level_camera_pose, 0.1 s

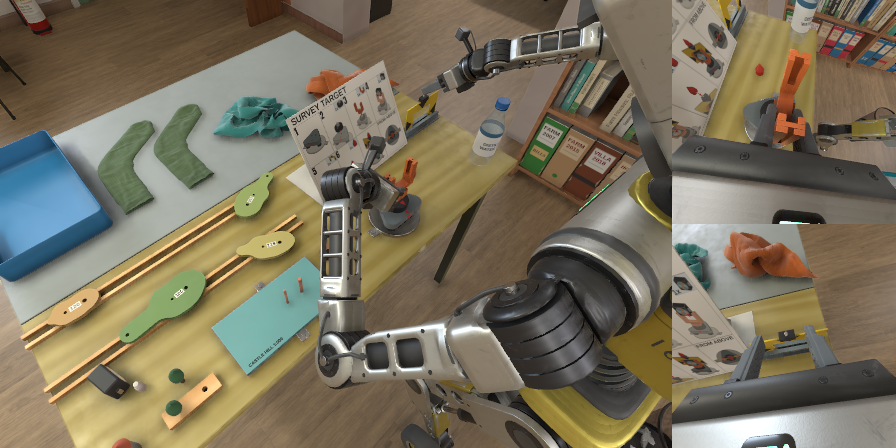R 274 620 930, -48 71 51, 73 0 68, 55. L 130 627 555, 57 62 53, 68 0 -73, 22. Base. Camera 774, 0 81 59, 100 0 0
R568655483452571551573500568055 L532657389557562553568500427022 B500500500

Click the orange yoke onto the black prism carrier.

R568655482 L535658394557562554568500427001
